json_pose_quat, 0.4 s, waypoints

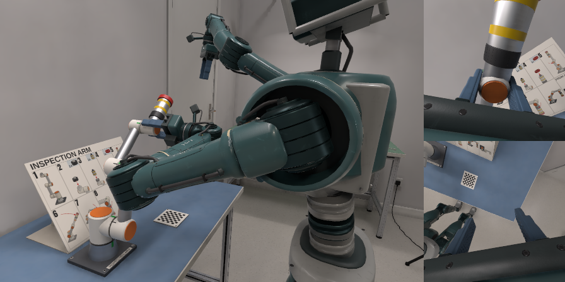R 523 -346 1340, 13 11 -99, 64 -77 0, 70. L 524 -2 1177, 99 10 2, 8 -65 -76, 42. Base. Camera -10 632 1348, 43 -87 -25, -89 -45 4
{"right": {"position": [0.523, -0.346, 1.340], "rotation": [0.028, -0.937, -0.338, -0.081], "gripper": 0.070}, "left": {"position": [0.524, -0.002, 1.177], "rotation": [0.330, -0.652, 0.259, -0.631], "gripper": 0.042}, "base": [0.000, 0.000, 0.000]}

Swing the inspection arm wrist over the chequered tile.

{"right": {"position": [0.522, -0.348, 1.339], "rotation": [0.030, -0.937, -0.338, -0.081]}, "left": {"position": [0.528, -0.120, 1.079], "rotation": [0.453, -0.567, 0.417, -0.547], "gripper": 0.028}}
